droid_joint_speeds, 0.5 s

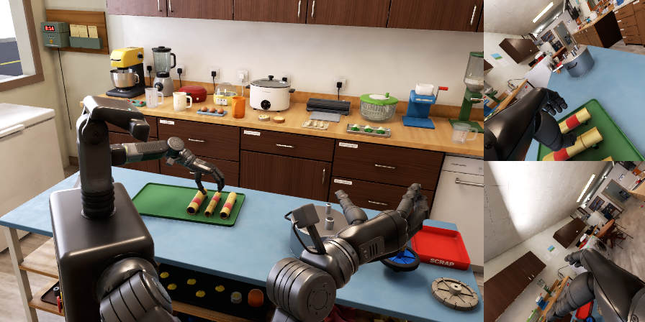R joints 31 58 35 128 -114 61 -81, 397 -367 524, 67 73 12, 70 -68 23, 96, tips 15 -12 123, 21 106 124, 4 106 125, -13 107 122, -28 104 102. L joints 60 83 -63 75 140 -55 -68, 478 489 107, 21 -24 -95, -73 61 -32, 50, tips 15 -14 124, 21 -80 125, 4 -79 125, -13 -80 122, -27 -82 109. Torso joints 286. Base. Camera -71 -755 821, 44 81 -40, 88 -47 3

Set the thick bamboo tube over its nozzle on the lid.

[0.00, 0.00, 0.00, 0.00, 0.00, 0.00, 0.00, 0.00, 0.000, 0.000, 0.000, 0.000, 0.000, 0.000, 0.000, 0.000, 0.000, 0.000, 0.000, 0.000, 0.000, 0.000, 0.000, -0.19, 0.05, 0.02, -0.48, 0.30, -0.36, -0.49, 0.47, 0.000, 0.000, 0.000, 0.000, 0.000, 0.000, 0.000, 0.000, 0.000, 0.000, 0.000, 0.000, 0.000, 0.000, 0.000, 0.000, 0.000, 0.000, 0.000]
